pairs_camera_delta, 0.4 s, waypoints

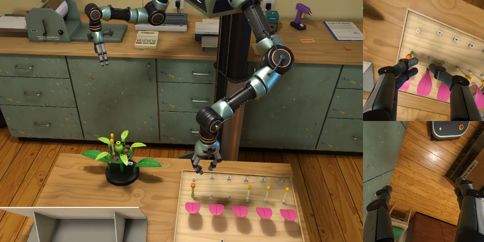R -419 -333 1809, 0 78 62, 44 56 -70, 126, tips 0 -75 146, 12 74 147, -12 74 147. L 90 176 1310, -1 76 65, 98 -12 16, 21, tips 0 19 146, 12 -19 147, -12 -19 147. Base. Camera 1111, 0 -78 -62

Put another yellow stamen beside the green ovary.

R: position x=+0 y=+0 z=+0 rotation rx=+0.1 ry=+0.0 rz=+0.0 | L: position x=+155 y=+45 z=-6 rotation rx=-1.1 ry=+10.9 rz=+7.9 grip=+1 thumb thumb_x=+0 thumb_y=+0 thumb_z=+0 index index_x=+0 index_y=+0 index_z=+0 middle middle_x=+0 middle_y=+0 middle_z=+0 | base forward=+0 left=+0 turn_left=+0.0
